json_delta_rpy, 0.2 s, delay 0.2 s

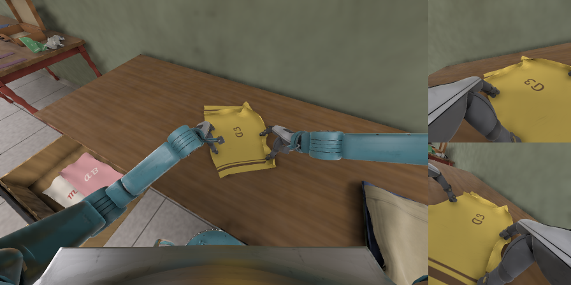R 481 -206 815, 5 31 -95, 100 1 5, 96, tips 17 -7 123, 21 104 125, 4 107 125. L 510 1 816, 11 -40 -91, -99 -14 -6, 96, tips 16 9 123, 21 -104 125, 4 -106 125. Base. Head 0 55. Camera 165 0 1289, 57 0 -82, 0 -100 0

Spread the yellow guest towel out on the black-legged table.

{"right": {"position": {"x": 0.7, "y": -14.2, "z": 0.1}, "rotation": {"roll": -0.1, "pitch": 0.0, "yaw": 1.6}, "thumb": {"thumb_x": -0.9, "thumb_y": 0.5, "thumb_z": 0.1}}}
